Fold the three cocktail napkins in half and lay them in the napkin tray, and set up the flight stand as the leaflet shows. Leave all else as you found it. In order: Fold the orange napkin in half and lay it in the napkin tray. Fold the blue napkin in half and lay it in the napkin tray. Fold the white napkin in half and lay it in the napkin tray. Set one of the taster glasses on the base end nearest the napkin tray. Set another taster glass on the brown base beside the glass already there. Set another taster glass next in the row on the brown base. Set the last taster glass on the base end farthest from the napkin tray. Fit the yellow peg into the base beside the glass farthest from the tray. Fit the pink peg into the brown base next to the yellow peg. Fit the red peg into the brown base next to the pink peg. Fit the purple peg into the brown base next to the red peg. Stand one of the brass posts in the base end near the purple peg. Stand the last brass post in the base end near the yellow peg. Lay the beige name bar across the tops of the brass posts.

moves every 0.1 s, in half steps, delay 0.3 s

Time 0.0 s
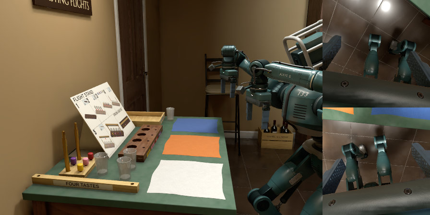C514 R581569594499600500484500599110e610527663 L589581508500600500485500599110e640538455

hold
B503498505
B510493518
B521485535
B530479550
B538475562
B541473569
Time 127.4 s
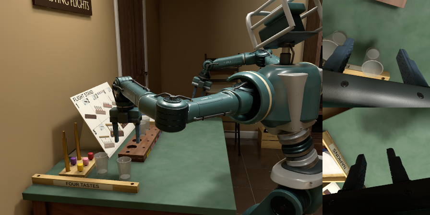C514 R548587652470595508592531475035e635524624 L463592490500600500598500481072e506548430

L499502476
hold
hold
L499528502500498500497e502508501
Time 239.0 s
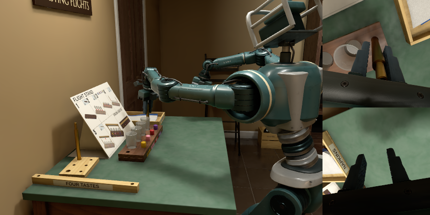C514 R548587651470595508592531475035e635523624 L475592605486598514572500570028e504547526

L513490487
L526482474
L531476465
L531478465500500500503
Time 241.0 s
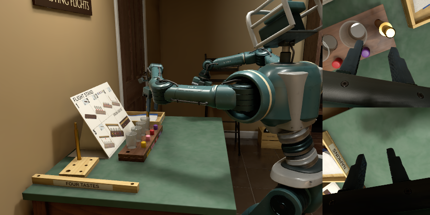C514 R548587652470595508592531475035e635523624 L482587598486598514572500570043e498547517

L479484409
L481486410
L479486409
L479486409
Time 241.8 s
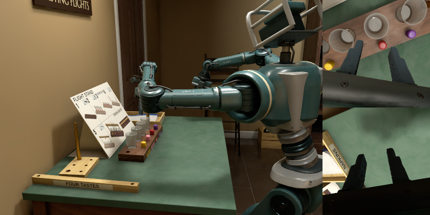C514 R548587651470595508592531475035e635523624 L475582565486598515572500570043e489547487

L456504411
L458506412499500502500
L456506411
L456504411
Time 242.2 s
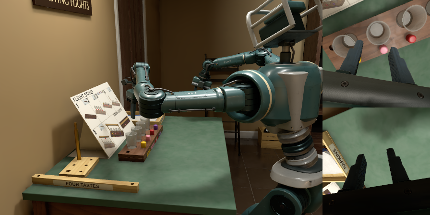C514 R548587652470595508592531475035e635523624 L466582544486598514572500570043e490547466

L457504410
L457504410
L456504411499500502500
L458504412
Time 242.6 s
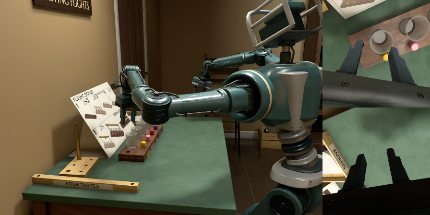C514 R548587652470595508592531475035e635523624 L457583525485598514572501570043e494547451

L453506416
L433512437
L410520463
L401524478
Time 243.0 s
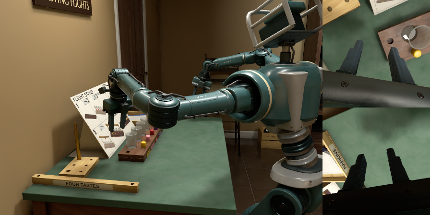C514 R548587652470595508592531475035e635523624 L450583509485598513572502570043e498547442

L402524483499498502497
Re500500500 L422520496501498503497e476500553
L445516513
L457510523499500502500
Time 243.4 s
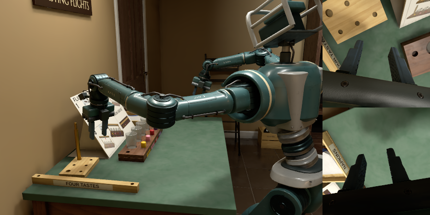C514 R548587652470595508592531475035e635523624 L432587500486598513572501570042e497547445

L463512522
L474508515
hold
hold
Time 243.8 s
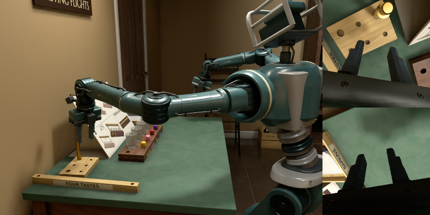C514 R548587652470595508592531475035e635523624 L420591502485598513571501570040e492548456

hold
L489502510500500500497
L481506519502500501496
L477508526
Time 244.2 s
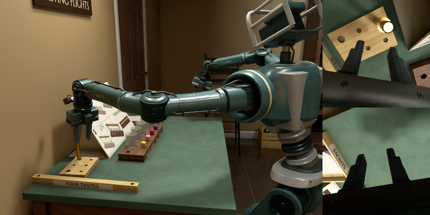C514 R548587652470595508592531475035e635523624 L418591503485598513571502570040e491548460

L475508525
L475506525
L476506523499500502500
L484504514
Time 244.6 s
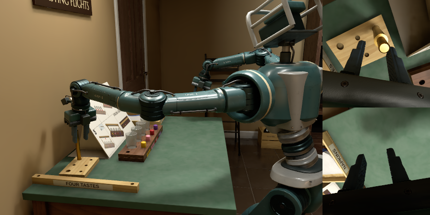C514 R548587652470595508592531475035e635523624 L414593507485598514571502570036e490548466

L494502506499500502497
L498500499500500500497
hold
hold
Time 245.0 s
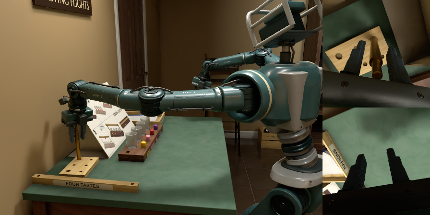C514 R548587652470595508592531475035e635523624 L410594511484598513571502570033e489547477

hold
hold
hold
hold
L500500500500500500467
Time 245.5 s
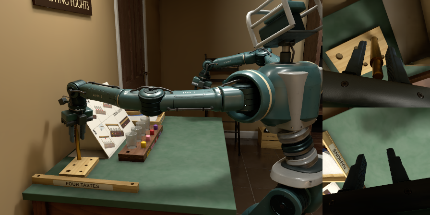C514 R548587652470595508592531475035e635523624 L410594510484598513571502570033e489547477

hold
hold
hold
hold
hold
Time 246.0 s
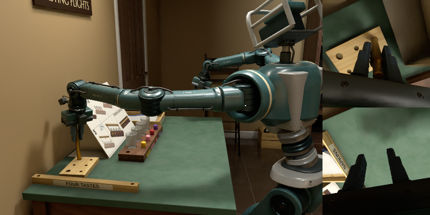C514 R548587652470595508592531475035e635523624 L410594510484598513571502570016e489547477

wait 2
L500494500
L500488500
L502480501
L502476501
L500472500
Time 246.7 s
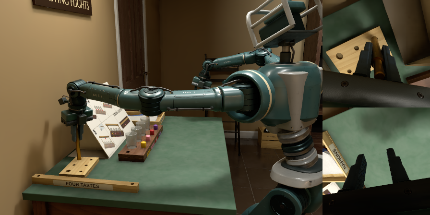C514 R548587652470595508592531475035e635523624 L410593510484598513571502570015e489547477

L500474500
L500482500
hold
hold
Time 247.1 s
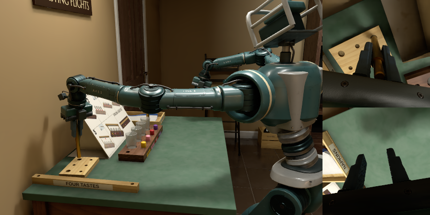C514 R548587652470595508592531475035e635523624 L410587511484598513571502570015e489544478

hold
L524490489
L548482476
L564478465
L567478469
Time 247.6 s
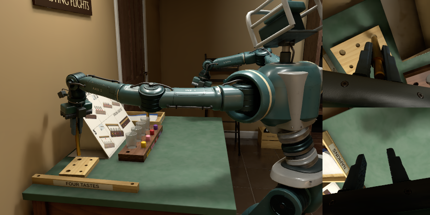C514 R548587652470595508592531475035e635523624 L410587510484598513571502570015e489544478

L569482484
L571488500
L574492511
L574494513
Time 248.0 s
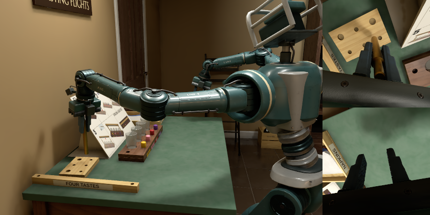C514 R548587651470595508592531475035e635523624 L423582505483598513571503570015e493546455

L572492512
L572492512501502498500
L570496525
L564502540
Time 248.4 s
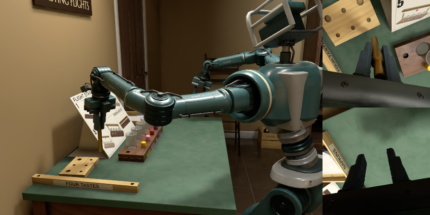C514 R548587652470595508592531475035e635523624 L438580507483598513571503570015e496546446

Re500500500 L561504550e496496507
L557506548
L541508533
L518516516
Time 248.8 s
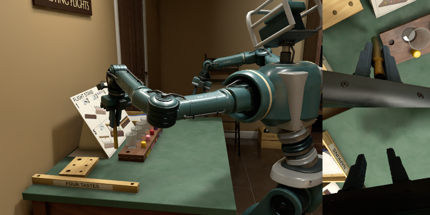C514 R548587651470595508592531475035e635523624 L451580512484598514572502570015e497546443

L504518505
L502518504
hold
hold
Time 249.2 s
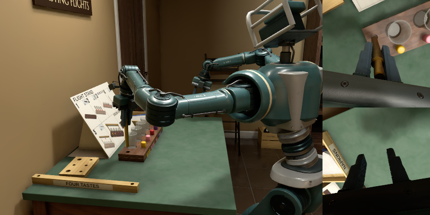C514 R548587652470595508592531475035e635523624 L459582519484598514572502570015e497546445

L500500500
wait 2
L499502497
L499506497
L499508497
